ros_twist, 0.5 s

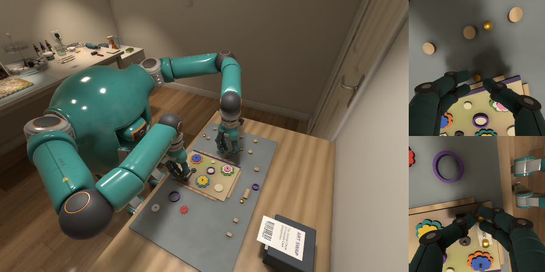R 377 -46 42, 0 0 -100, -99 13 0, 3, tips 0 -10 145, 12 10 146, -12 10 146. L 498 132 47, 0 0 -100, 92 -38 0, 17, tips 0 18 146, 12 -17 147, -12 -17 147. Base. Camera 690 -394 641, -36 64 -67, 88 47 -3

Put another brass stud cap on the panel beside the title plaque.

right_twist: {linear: {x: 0.001, y: 0.000, z: -0.011}, angular: {x: 0.00, y: 0.00, z: 0.00}}
right_gripper: {position: 0.004}
right_thumb: {thumb_x: 0.000, thumb_y: -0.010, thumb_z: 0.003}
right_index: {index_x: 0.000, index_y: 0.010, index_z: 0.003}
right_middle: {middle_x: 0.000, middle_y: 0.008, middle_z: 0.001}
left_twist: {linear: {x: 0.001, y: -0.001, z: -0.041}, angular: {x: 0.00, y: 0.00, z: 0.00}}
left_gripper: {position: 0.014}
left_thumb: {thumb_x: 0.000, thumb_y: -0.002, thumb_z: 0.000}
left_index: {index_x: 0.000, index_y: 0.002, index_z: 0.000}
left_middle: {middle_x: 0.000, middle_y: 0.002, middle_z: 0.000}
cmd_vel: {linear: {x: 0.000, y: 0.000}, angular: {z: 0.000}}
